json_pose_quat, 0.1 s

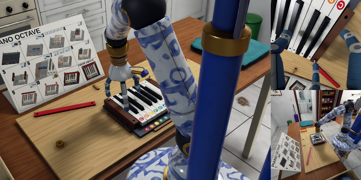R 454 -71 104, -3 -6 -100, 2 100 -6, 118, tips 0 -67 151, 58 34 151, -57 33 151. Base. Camera -242 447 765, 62 -51 -59, -65 -76 -2
{"arm": {"position": [0.454, -0.071, 0.104], "rotation": [0.015, -0.012, -0.999, 0.030], "gripper": 0.118, "thumb": [0.000, -0.067, 0.151], "index": [0.058, 0.034, 0.151], "middle": [-0.057, 0.033, 0.151]}, "base": [0.000, 0.000, 0.000]}

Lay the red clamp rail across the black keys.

{"arm": {"position": [0.454, -0.071, 0.103], "gripper": 0.142, "thumb": [0.000, -0.081, 0.147], "index": [0.071, 0.041, 0.147], "middle": [-0.071, 0.041, 0.146]}}
